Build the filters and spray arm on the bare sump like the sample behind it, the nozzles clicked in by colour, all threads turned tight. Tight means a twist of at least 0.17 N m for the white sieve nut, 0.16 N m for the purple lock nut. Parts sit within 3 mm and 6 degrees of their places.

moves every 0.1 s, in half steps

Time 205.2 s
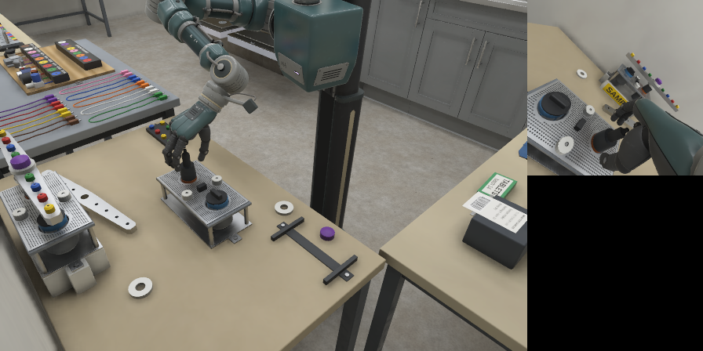C537 R455629439481598496431484430057t515510625i524583626m507583625r490540566l479540559e435561523

R554464490501462494500e500476516
R564474490501460494500
R569484491502460496500l501500500
R571490490503460495500
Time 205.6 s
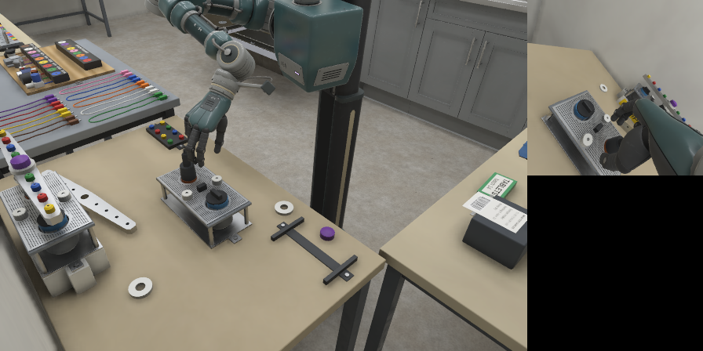C537 R468624437485599493453487413057t515510625i524583626m507583625r490540566l478539560e436557525

R570494488503460495500
R571496490503460495500
R571498490503460495500e506502488
R571500490503460495500e507500487
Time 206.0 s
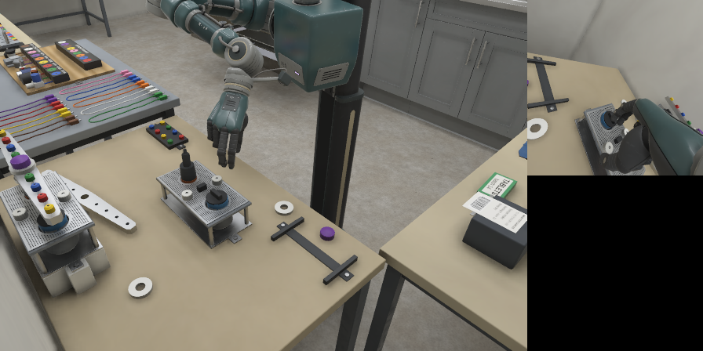C537 R483623435491599493479491403057t515510625i524583626m507583625r490540566l479539559e437557522

R570504488503460495500e508504484
R570512488503460495500e505518481
R568520489503460498500e500546477
R565528489503460498500e497578474
